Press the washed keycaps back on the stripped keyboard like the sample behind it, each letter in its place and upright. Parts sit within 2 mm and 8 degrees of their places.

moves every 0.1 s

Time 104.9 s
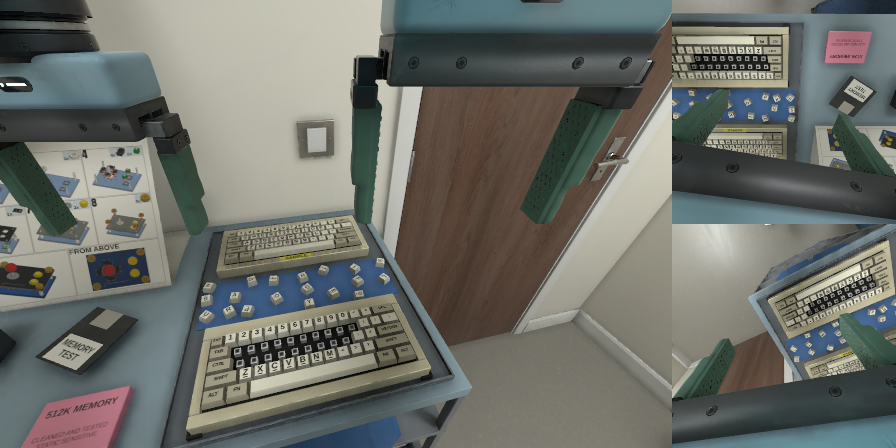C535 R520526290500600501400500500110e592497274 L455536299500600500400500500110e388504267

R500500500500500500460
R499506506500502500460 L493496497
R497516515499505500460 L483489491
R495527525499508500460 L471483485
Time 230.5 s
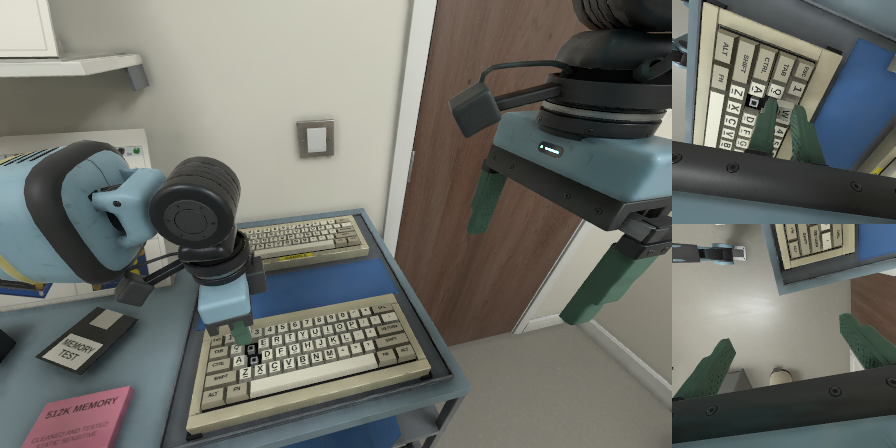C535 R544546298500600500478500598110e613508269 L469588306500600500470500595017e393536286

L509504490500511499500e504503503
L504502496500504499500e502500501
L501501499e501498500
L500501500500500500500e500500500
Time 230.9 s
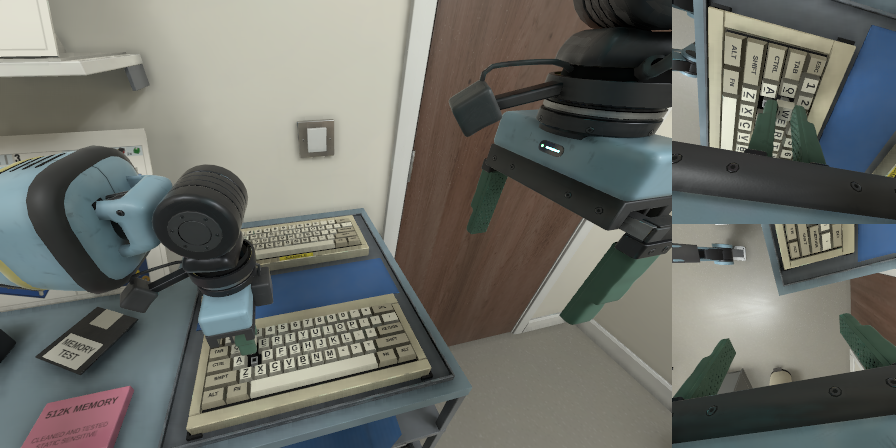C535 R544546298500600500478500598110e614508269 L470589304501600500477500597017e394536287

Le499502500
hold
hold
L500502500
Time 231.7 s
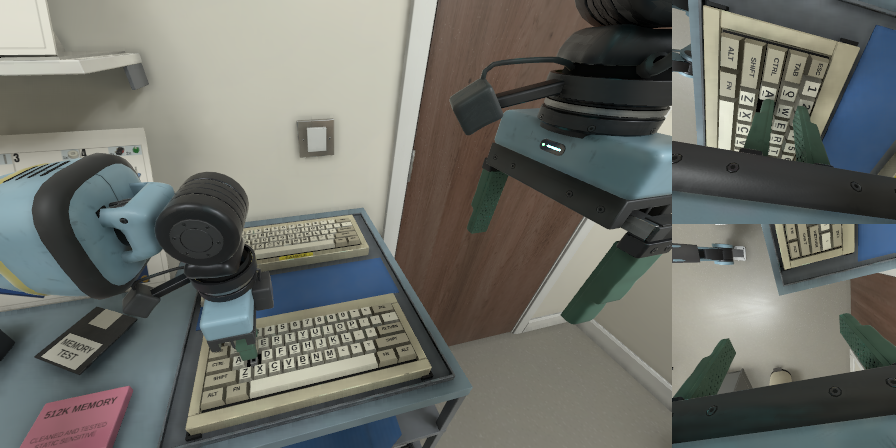C535 R544545298500600500478500598110e613508269 L470591304501600500477500597027e394537287

L500500500
hold
hold
L500498500
L500497500500500500479
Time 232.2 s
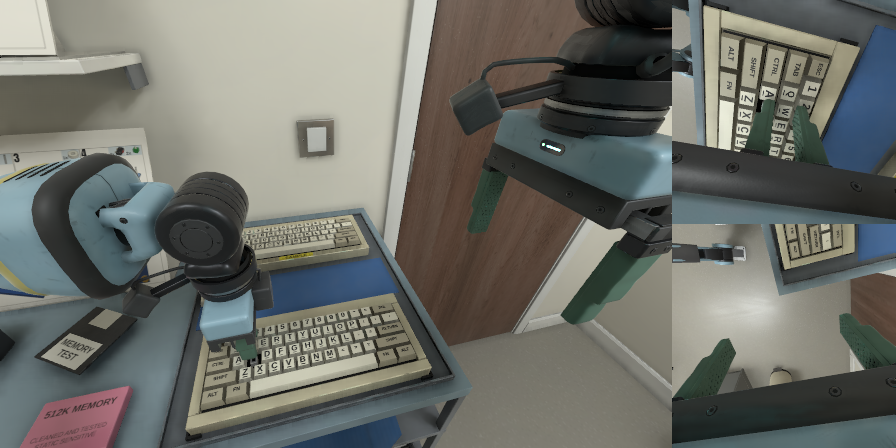C535 R544545298500600500478500598110e613508269 L470591304501600500477500597021e394537287

L500497500
hold
hold
L500501500
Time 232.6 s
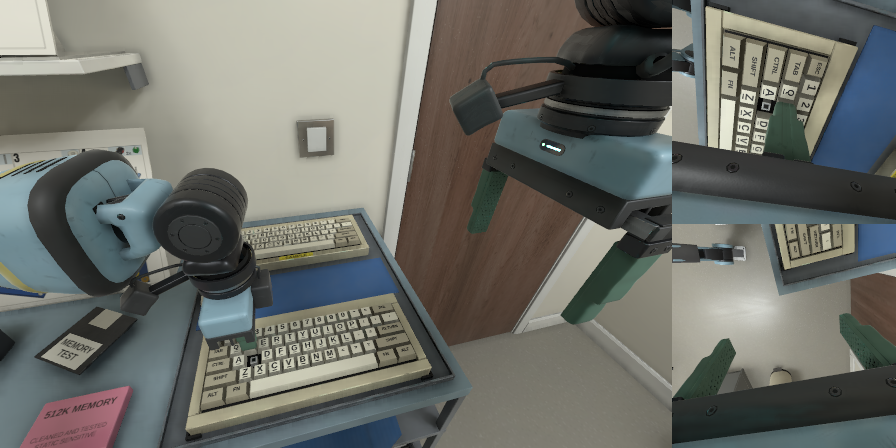C535 R544545298500600500478500598110e613508269 L470590304501600500477500597000e394537287

L500504500
L500508500
L500511500
L500514500
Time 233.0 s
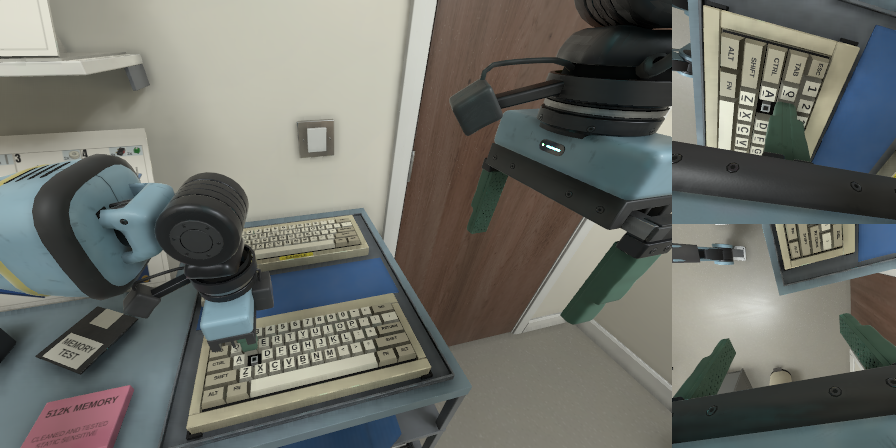C535 R544545298500600501478500598110e613508269 L470591305501600501477499597000e394538287

L500515500
hold
hold
L500504500
L499495501499502500525
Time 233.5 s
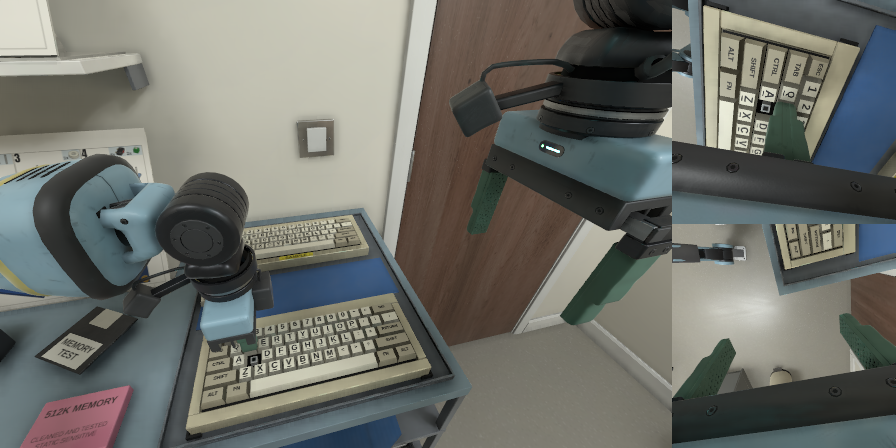C535 R544546298500600500478500598110e613508269 L470591305500600500477500597000e394538287

L493491507499512500500
L485491514500523500500
L477497520500533500500e488501492
L473502525500540500500e484504490
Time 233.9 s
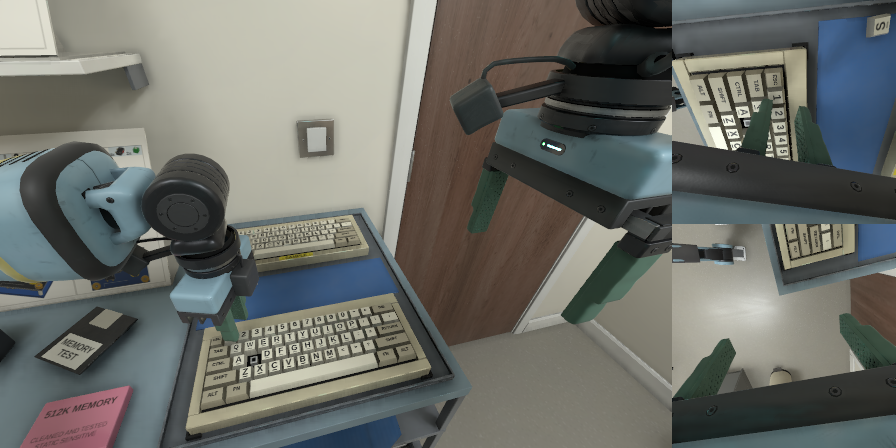C535 R544545298500600500478500598110e613508269 L463589311500600500516500599025e391538285

L471506527500543500500e486507491
L471509526500544500500e488508492
L471508526500545500500
L472506526501545500500
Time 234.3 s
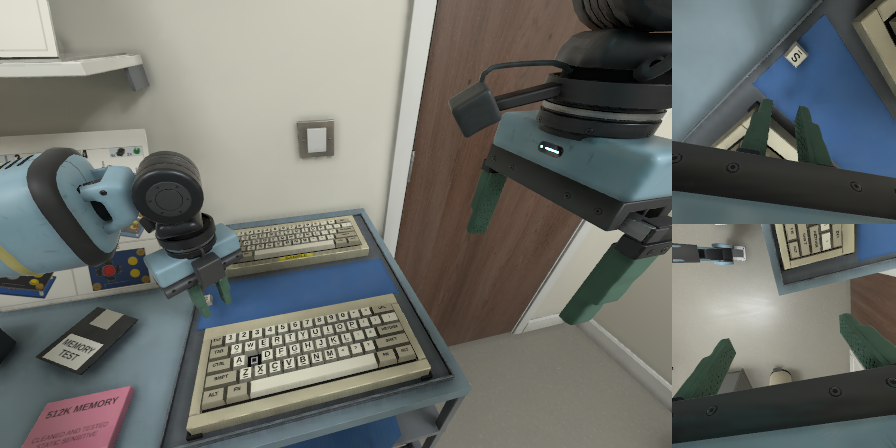C535 R544546298500600500478500598110e614508269 L450592323501600499574500568025e385542281

L474505524501540500500
L481503518500530500500
L488501512500519500500
L495500506501510500500
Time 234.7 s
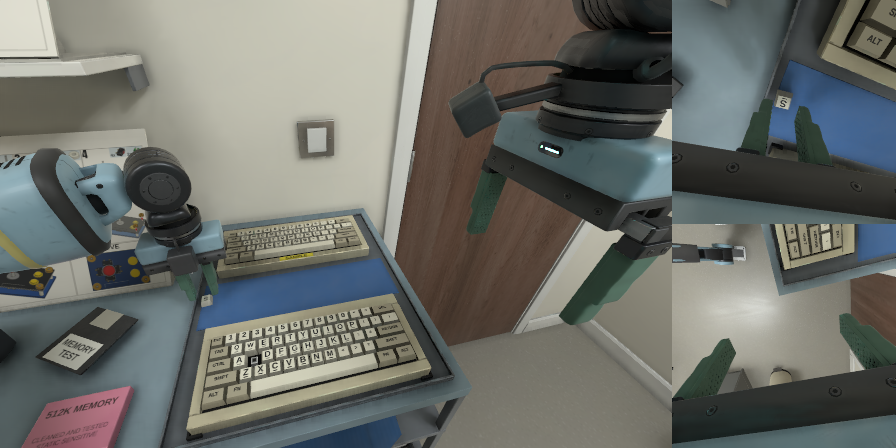C535 R544546298500600500478500598110e614508269 L443593330501600500594500534025e384544280

L498500502
hold
hold
L501506500
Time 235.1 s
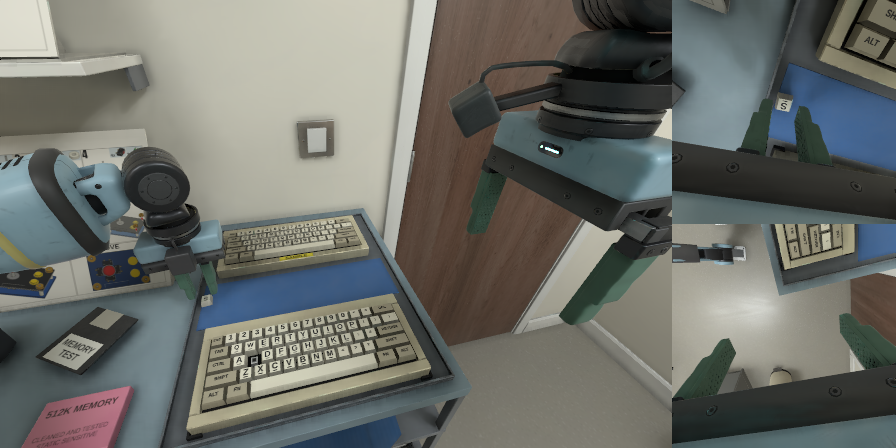C535 R544546298500600500478500598110e614508269 L442593331501600500594499533025e383544280

L501512499500501500500
L500513499
L499509500
L500505500
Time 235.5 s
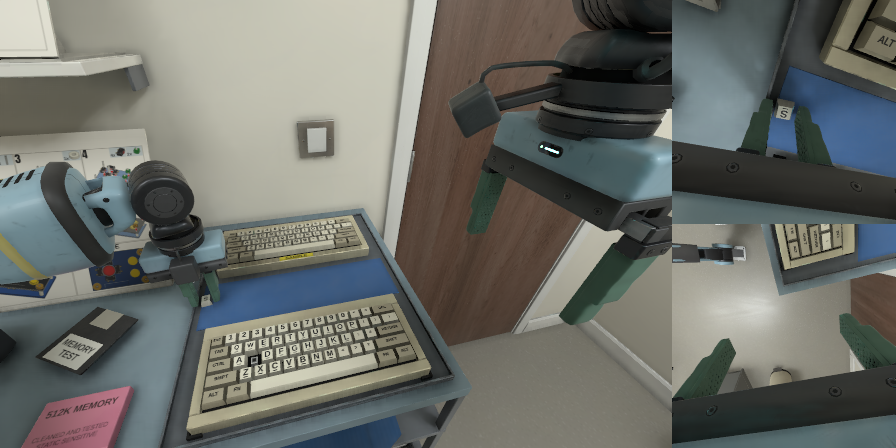C535 R544546298500600500478500598110e614508269 L443598330500600500595500532025e383546280

L500503500500499500485
hold
hold
hold
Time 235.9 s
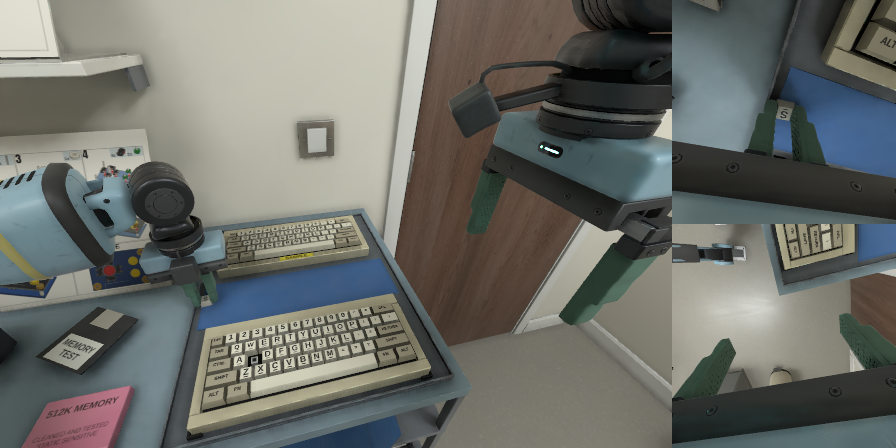C535 R544546298500600500478500598110e614509269 L442598330500600500594500533017e383547280

L501500500e501496501
L501490500
L501480500500499500500
L504483497500489500500
